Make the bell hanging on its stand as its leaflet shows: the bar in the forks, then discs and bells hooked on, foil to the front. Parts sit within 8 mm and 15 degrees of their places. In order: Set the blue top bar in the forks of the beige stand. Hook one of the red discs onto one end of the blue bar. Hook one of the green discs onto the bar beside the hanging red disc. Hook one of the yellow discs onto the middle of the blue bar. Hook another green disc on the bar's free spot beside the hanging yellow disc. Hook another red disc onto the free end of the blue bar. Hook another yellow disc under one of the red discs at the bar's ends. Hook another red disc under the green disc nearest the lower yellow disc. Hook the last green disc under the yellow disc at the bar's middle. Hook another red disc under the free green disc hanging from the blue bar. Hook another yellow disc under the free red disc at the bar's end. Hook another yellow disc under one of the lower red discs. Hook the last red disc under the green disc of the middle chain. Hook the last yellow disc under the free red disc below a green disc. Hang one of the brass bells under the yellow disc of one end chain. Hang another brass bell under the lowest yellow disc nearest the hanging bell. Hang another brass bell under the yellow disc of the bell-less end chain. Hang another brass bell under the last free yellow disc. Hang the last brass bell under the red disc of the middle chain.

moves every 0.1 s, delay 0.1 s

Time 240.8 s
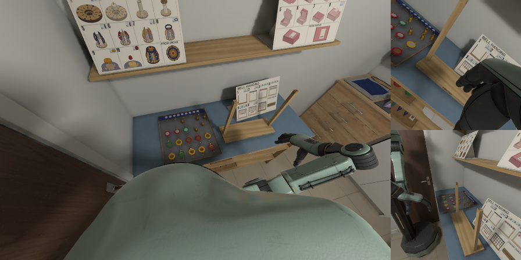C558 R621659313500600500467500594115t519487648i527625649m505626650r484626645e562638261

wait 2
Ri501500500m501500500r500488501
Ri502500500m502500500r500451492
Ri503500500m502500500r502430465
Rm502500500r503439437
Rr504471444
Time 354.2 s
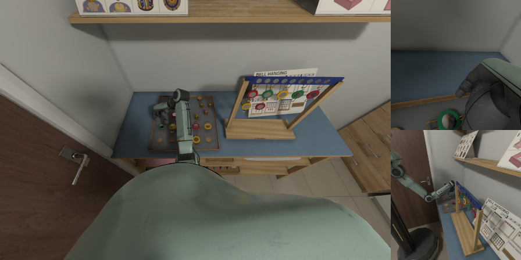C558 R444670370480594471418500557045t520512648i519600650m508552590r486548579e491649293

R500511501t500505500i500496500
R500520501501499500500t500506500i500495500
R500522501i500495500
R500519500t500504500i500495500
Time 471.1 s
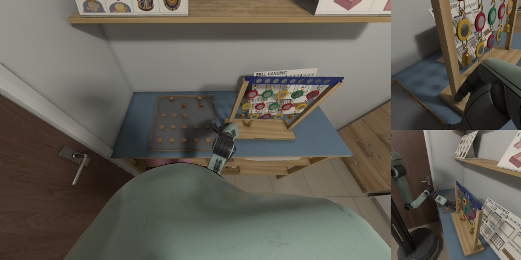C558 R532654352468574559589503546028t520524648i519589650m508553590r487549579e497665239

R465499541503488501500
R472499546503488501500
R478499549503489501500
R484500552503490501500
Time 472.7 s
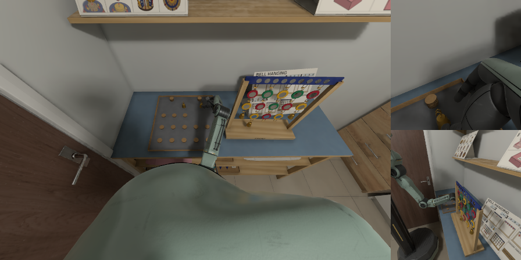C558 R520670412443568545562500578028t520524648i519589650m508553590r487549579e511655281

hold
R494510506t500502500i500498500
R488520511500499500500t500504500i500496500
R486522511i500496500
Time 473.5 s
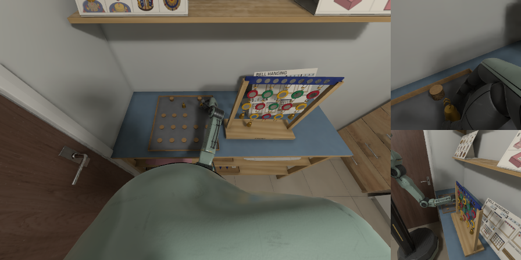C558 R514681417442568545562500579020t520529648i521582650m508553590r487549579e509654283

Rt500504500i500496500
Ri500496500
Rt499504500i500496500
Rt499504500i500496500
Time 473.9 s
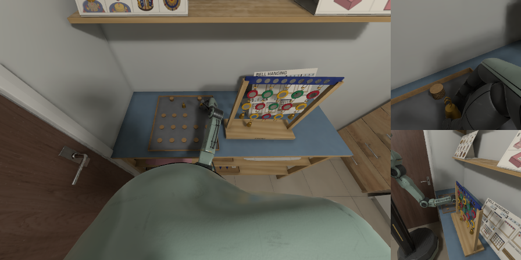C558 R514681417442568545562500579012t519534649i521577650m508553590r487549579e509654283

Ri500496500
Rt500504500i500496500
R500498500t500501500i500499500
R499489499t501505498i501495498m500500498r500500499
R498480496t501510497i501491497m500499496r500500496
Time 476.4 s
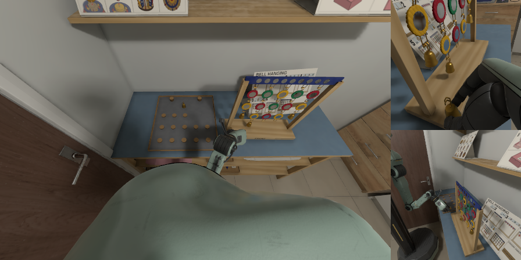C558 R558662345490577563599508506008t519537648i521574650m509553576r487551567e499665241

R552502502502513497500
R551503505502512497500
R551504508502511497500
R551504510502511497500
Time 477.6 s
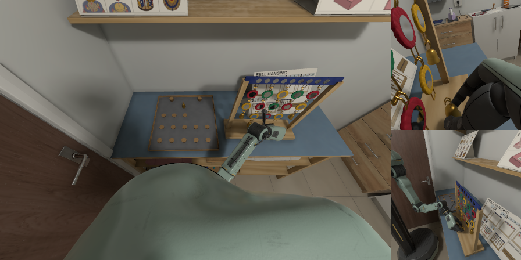C558 R620665358526569567593501463008t519537648i521574650m509553576r487551567e522657268

R507500504
hold
R500500500
hold
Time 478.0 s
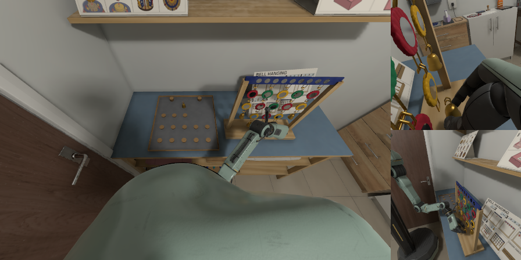C558 R623665359528569567592501460008t519537648i521574650m509553576r487551567e524656269

R500500501
R500500504501501499500
R499500507502501499500
R499500508
R500500508
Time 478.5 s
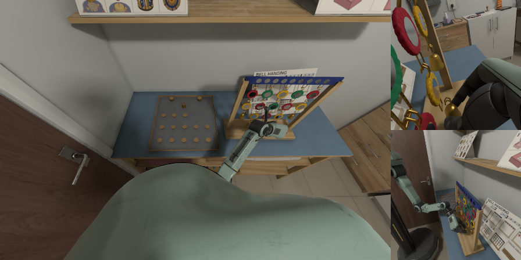C558 R623665362530568568591501459008t519537648i521574650m509553576r487551567e524656271

R500500506
R500501503
R500504501
R501505500
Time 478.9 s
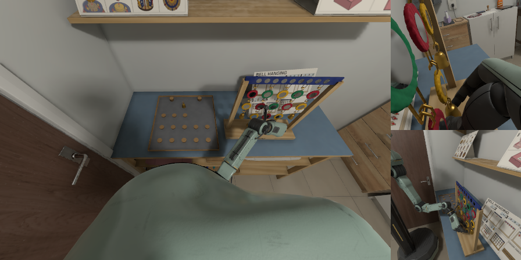C558 R623666364530568568591501459008t519537648i521574650m509553576r487551567e524656272

R500505500
R500504499
R500503499
hold
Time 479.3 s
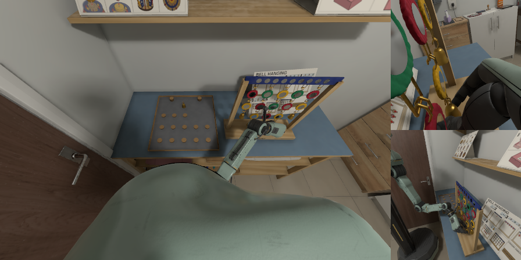C558 R623668364530568568591501459008t519537648i521574650m509553576r487551567e524656271

R500500500
hold
Rt502508498i501493498r500501500
Rt500503499i500498499r500501500
Rt500499500i500501500r500499500
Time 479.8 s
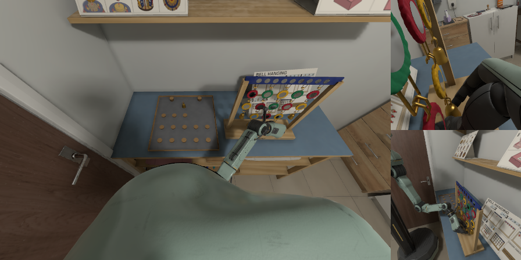C558 R623668364530568568591501459009t520536648i521575650m509553576r487552567e524656271

Rr500499500
Rt500499500i500501500
Rt500499500
Rt500497500i500503500
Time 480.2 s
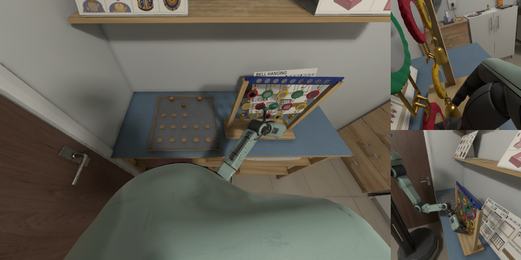C558 R623668364530568568591501459011t519535648i521577650m509553576r487551567e524656271

Rt500493500i499507500m500500502r500499504
Rt500490500i499510500m500499508r500499506
Ri499509500m500498509r500497508
Rm499499509r500499507
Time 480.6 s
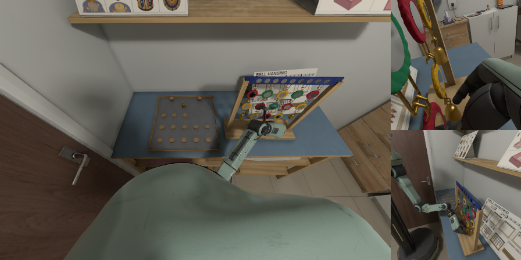C558 R623668364530568568591501459024t519526648i520586650m509552583r487549573e524656271

Rm499500506r500499506
Rm499501504
Rr500500502
R499500498
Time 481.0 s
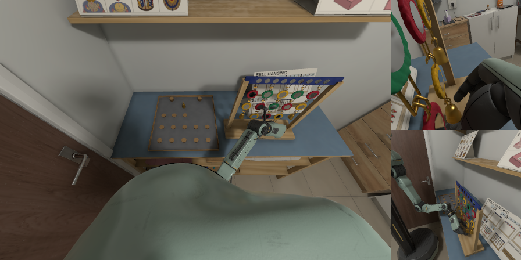C558 R623668364530568568591501459027t519524648i520589650m508552588r487548579e524656271

R495500491m500500501
R490500484499499500500
R477500482498494500500
R464499484496490500500
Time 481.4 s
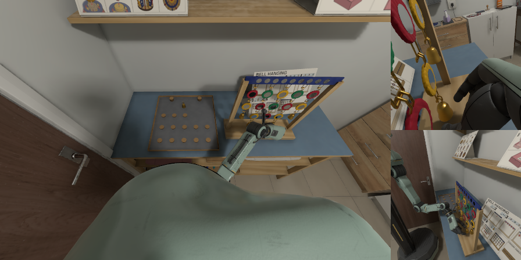C558 R617668358527569568593500463027t519524648i520589650m508552589r487548579e519659265

R456497484496487500500
R452495485496485501500
R450493485496485502500
R450492486497485502500
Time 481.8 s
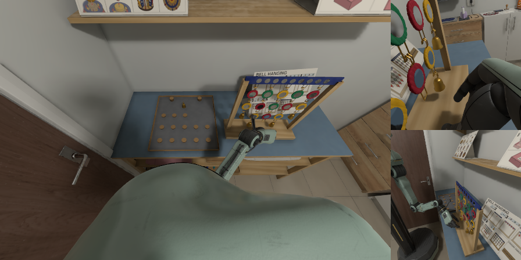C558 R596666351513573567598499482027t519524648i520589650m508552589r487548579e509663254

R450492487497485502500
R449492488497484502500
R449492491497483502500
R449493493498483502500
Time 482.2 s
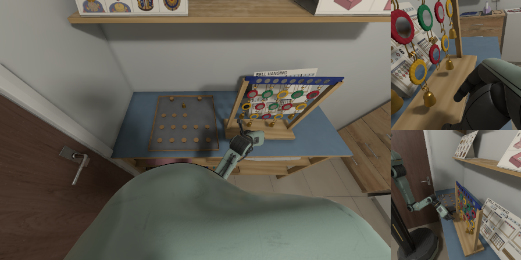C558 R573663345496576565600501505027t519524648i520589650m508552589r487548579e500664244

R449495496498482502500
R449496499497481502500
R451497504497480502500
R453498508498480502500
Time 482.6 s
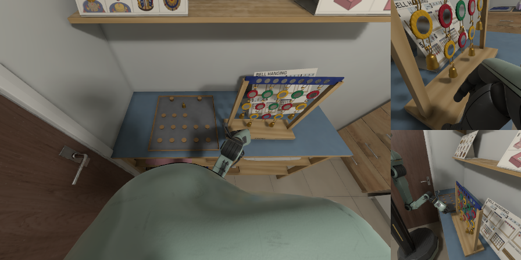C558 R551661344478578558595503531027t519524648i520589650m508552589r487548579e496665237

R456499513498480501500
R458500517499480501500
R460500522499480501500
R462500525500480500500
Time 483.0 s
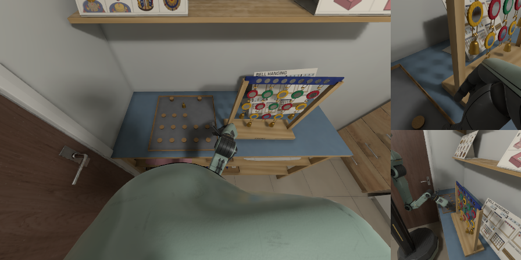C558 R529661352461580546580505560027t519524648i520589650m508552589r487548579e497665240

R463499530500480500500
R463498534501481500500
R464497539501481500500
R465497542501481500500
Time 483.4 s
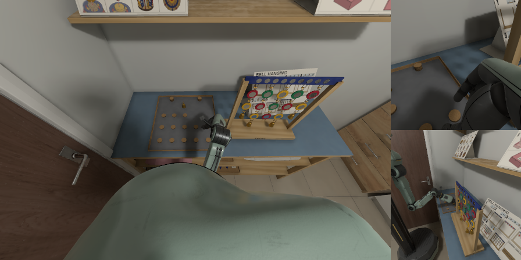C558 R514660365451580535562504578027t519524648i520589650m508552589r487548579e502664251

R467496544502481500500
R468496546502482501500
R470495548501482501500
R472496548501482500500
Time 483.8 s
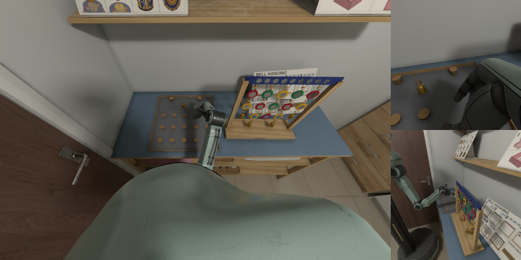C558 R500659384443579521538503593027t519524648i520589650m508552589r487548579e506659271

R475497549501483500500
R478498548500483500500
R483500543500484500500
R488503538501485501500
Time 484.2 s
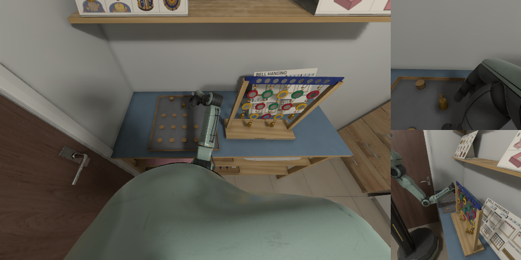C558 R490659403440580504512503599027t519524648i520589650m508552589r487548579e509649292

R491505533501486502500
R494506527501487502500
R497508524501488501500
R499510520501489502500
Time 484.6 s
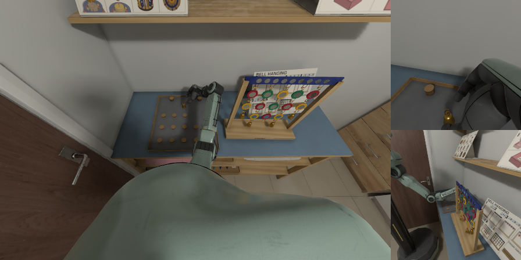C558 R487662415438578491490503599027t519524648i520589650m508552589r487548579e512637307

R501512516501490502500
R503514512501491502500
R503514507502493503500
R502512503502496502500
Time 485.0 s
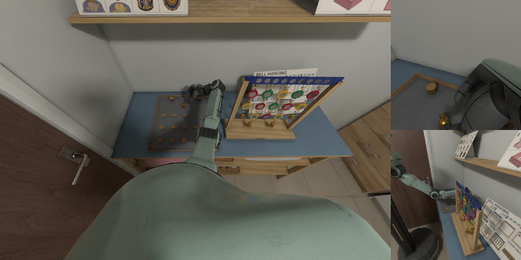C558 R487668419436575483475501597027t519524648i520589650m508552589r487548579e515626317

R501507501501498500500
hold
hold
R493511498500501500500
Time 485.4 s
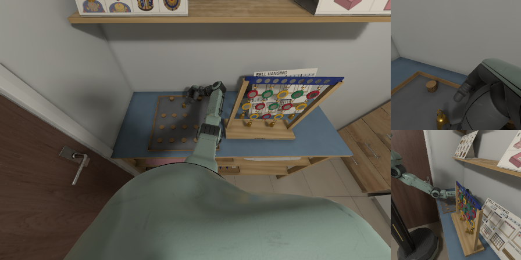C558 R488669420437575483474500596027t519524648i520589650m508552589r487548579e516625318

R486521497t501503500i500497500
R484524496500501501500t500504500i500496500
R487519497i500496500
R492514498t500503500i500496500
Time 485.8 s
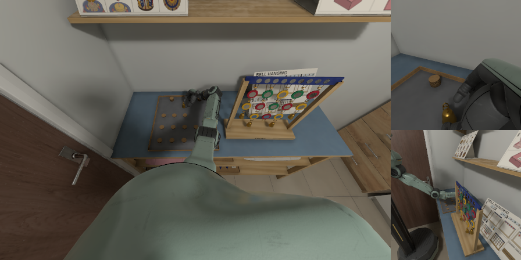C558 R482679418436575483475500597023t519527648i520586650m508552589r487548579e513628316

R496508499t500503500i500496500
R498504499i500496500
R499501500t500503500i500496500
Rt500503500i500496500
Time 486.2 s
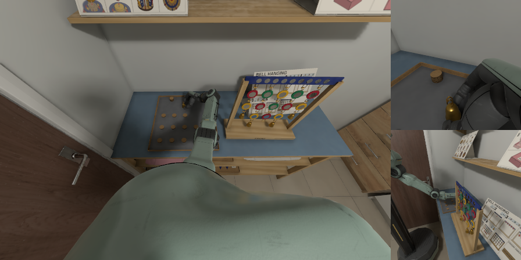C558 R480681418436575483475500597018t520530648i520582650m508552589r487548579e512629316

Rt500503500i500495500
Rt500503500i500495500
Rt500503500i501495500
Rt500503500i501495500
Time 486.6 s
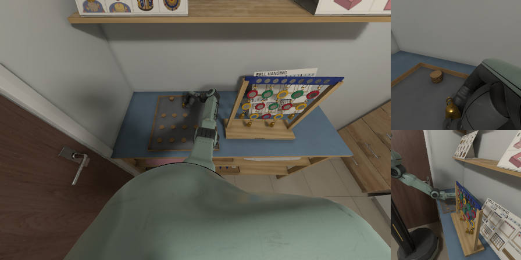C558 R480681418436575484475500597012t520534648i521576650m508552589r487548579e512629316

Rt500503500i501495500
Rt500499500i500499500
Rt500503499i500496498m500500499
R500496500t501508498i501492497m500500497r500500497
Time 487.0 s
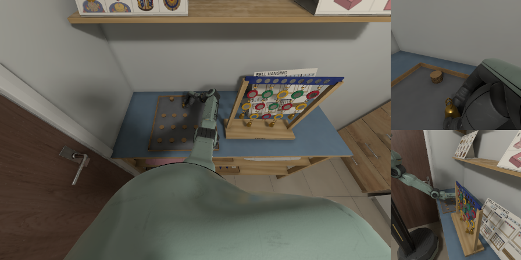C558 R481681418436575484475500597010t520534648i521574650m508552589r487548579e512629316

R499486499t501512497i501490497m500500496r500500496
R499480497499502499500m500500496
R498484491498505498500m500500496r500500497
R497489485498507498500m500500496r500500497
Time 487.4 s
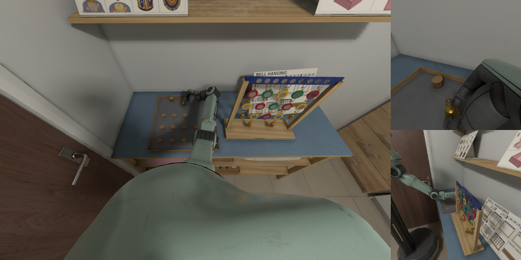C558 R480674415437576486480502598008t520536648i521573650m508553584r487548575e511633312

R498491484498508498500i502490497m500500496r500500497
R501492481498510499500m500500496r500501497
R505492476498511500500m500500496r500501497
R508492473499511500500
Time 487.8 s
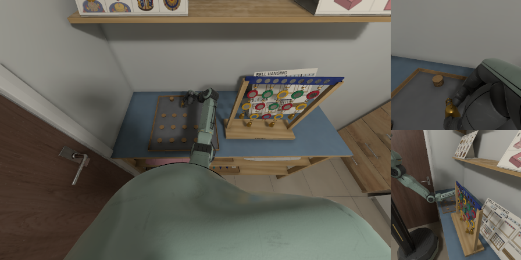C558 R481670407436577495497504600008t520536648i522573650m508553579r487549571e508645299

R512492470499512499500m500501497r500501497
R516493466499513500500
R520493463499514501500
R525494459499515500500m500501499r500502499
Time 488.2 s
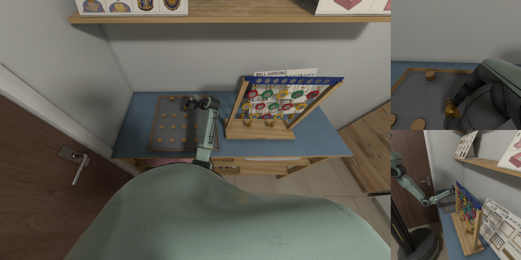C558 R488667394437577506515504599009t520536648i522573650m508554577r487550568e506655281

R529496457499516500500
R532498456499516500500
R533499458499516500500
R533500460498517500500
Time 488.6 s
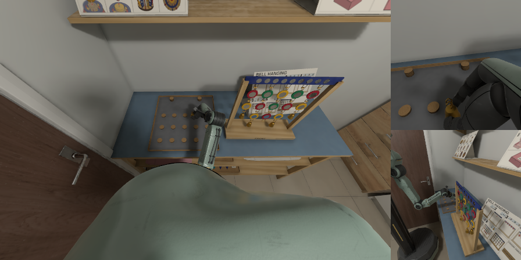C558 R502665376441577522540505591009t520536648i522573650m508554576r487552568e504662261

R534500461498517500500
R535500463498517500500
R535501465498517500500
R534501469498518500500
